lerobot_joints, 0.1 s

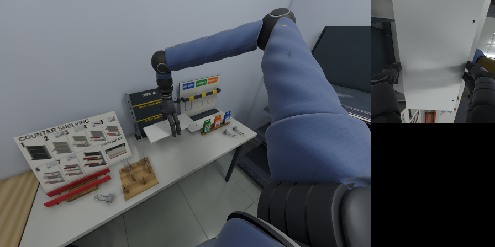R joints 122 41 -120 114 -74 20 -25, 694 -245 187, -5 0 -100, -100 -6 5, 145, tips 0 -84 177, 15 83 178, -15 83 179. Torso joints 628. Base. Camera 132 -48 657, 69 -38 -61, -48 -88 0
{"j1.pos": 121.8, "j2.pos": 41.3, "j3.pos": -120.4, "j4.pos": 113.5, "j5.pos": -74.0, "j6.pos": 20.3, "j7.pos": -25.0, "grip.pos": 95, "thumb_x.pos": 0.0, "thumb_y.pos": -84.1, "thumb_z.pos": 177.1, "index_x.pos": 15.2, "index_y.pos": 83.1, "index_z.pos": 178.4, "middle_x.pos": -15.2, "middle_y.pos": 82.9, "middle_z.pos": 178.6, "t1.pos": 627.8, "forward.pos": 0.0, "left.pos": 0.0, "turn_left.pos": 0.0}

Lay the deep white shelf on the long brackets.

{"j1.pos": 120.8, "j2.pos": 37.0, "j3.pos": -120.4, "j4.pos": 106.1, "j5.pos": -74.5, "j6.pos": 23.0, "j7.pos": -28.3, "grip.pos": 85, "thumb_x.pos": 0.0, "thumb_y.pos": -64.1, "thumb_z.pos": 181.2, "index_x.pos": 15.2, "index_y.pos": 68.2, "index_z.pos": 181.5, "middle_x.pos": -15.2, "middle_y.pos": 67.0, "middle_z.pos": 181.5, "t1.pos": 628.7, "forward.pos": -0.1, "left.pos": 0.0, "turn_left.pos": 0.0}
